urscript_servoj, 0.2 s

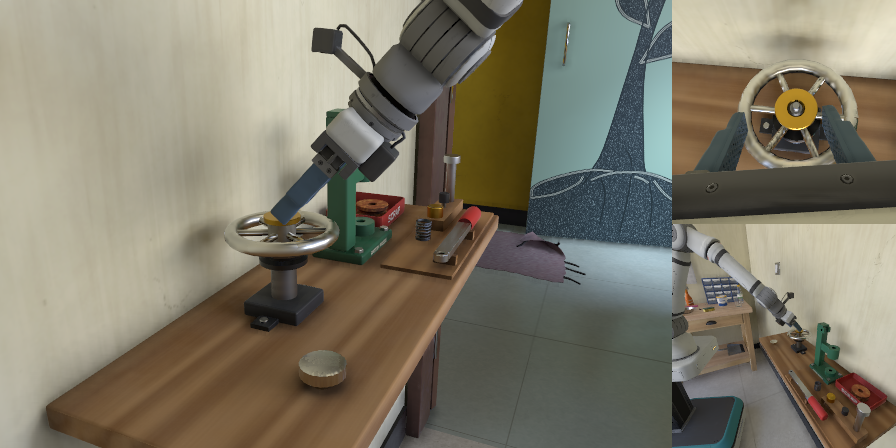R joints 10 24 108 65 30 85, 676 -2 138, 56 37 -74, 54 -84 -1, 66. Torso joints 426. Camera 214 382 314, 68 -66 -32, -69 -72 0
servoj([0.1671, 0.4219, 1.8886, 1.1309, 0.5250, 1.4834])
rq_move(102)
set_torso([0.426])

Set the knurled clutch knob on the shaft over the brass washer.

servoj([0.1418, 0.3784, 1.8860, 0.8241, 0.6096, 1.6959])
